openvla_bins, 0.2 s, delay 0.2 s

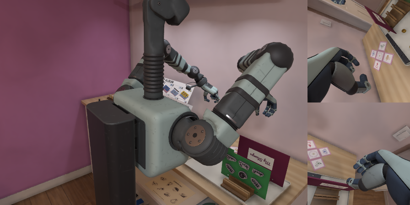R 474 46 978, -7 89 46, 98 -3 22, 24, tips 13 21 105, 18 57 105, 3 58 105, -10 58 102. L 328 0 1250, 22 84 49, -81 -12 57, 15, tips 14 -20 90, 14 -59 92, 5 -36 62, -9 -34 55. Base. Camera 690, 0 -94 -34

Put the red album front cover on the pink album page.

134 152 133 104 106 107 77 128 128 128 128 128 128 128 128 128 128 128 128 128 128 128 128 128 128 48 128 128 128 128 128 128 128 128 128 128 128 128 128 128 128
